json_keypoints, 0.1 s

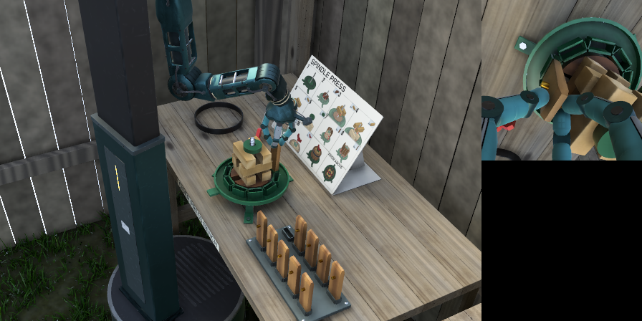R 246 -244 175, -16 4 -99, -95 26 17, 12, tips 0 -24 152, 8 5 150, -8 5 150. Base. Camera -806 -1302 1302, 51 59 -63, 76 -65 1
{"arm": {"points": [265.8, -249.0, 292.9, 261.4, -248.4, 171.9, 231.0, -240.1, 177.3], "thumb": [0.0, -24.1, 152.3], "index": [8.1, 4.7, 150.0], "middle": [-8.1, 4.7, 150.2]}, "base": [0.0, 0.0, 0.000]}

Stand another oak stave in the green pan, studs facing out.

{"arm": {"points": [268.4, -246.9, 299.6, 267.9, -250.2, 177.6, 225.5, -240.4, 185.6], "thumb": [0.0, -25.1, 152.3], "index": [21.1, 12.7, 152.0], "middle": [-22.1, 12.7, 152.2]}, "base": [0.1, 0.0, 0.000]}
